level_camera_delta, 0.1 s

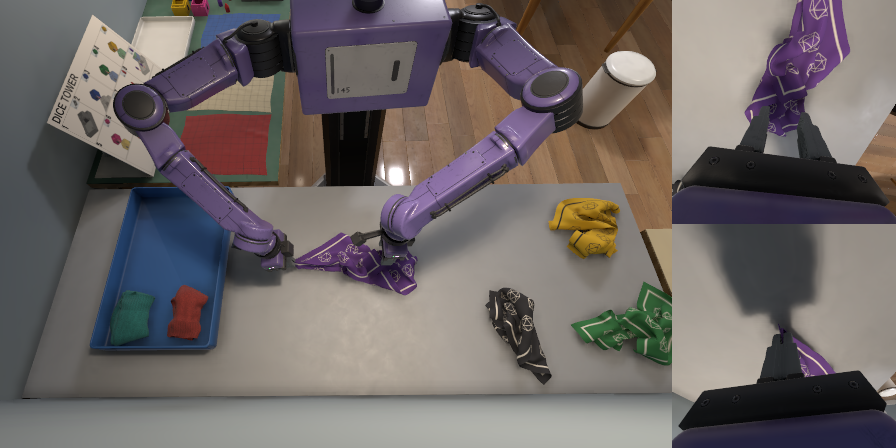R -141 934 314, 26 97 1, -4 0 100, 2. L 116 851 312, -5 100 0, -4 0 100, 41. Base. Camera 1757, -1 91 42, 100 1 0

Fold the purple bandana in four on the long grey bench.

R500500500500500500498 L499505501500493499500 B500500500
